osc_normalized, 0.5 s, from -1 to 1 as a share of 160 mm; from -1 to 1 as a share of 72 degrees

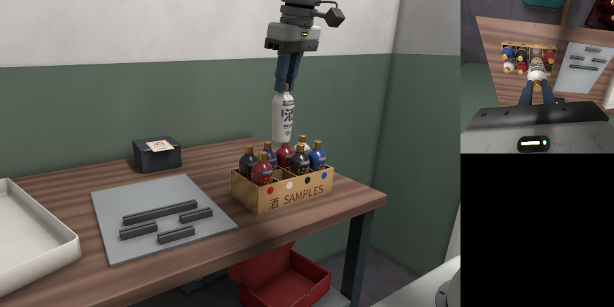R 526 -29 273, 17 3 -98, -19 98 0, 18. Base. Camera -11 407 363, 82 -46 -33, -49 -87 0

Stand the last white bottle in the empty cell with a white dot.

[-0.012, -0.022, -0.068, 0.000, 0.000, 0.000, 1.00, 0.000, 0.000, 0.000]
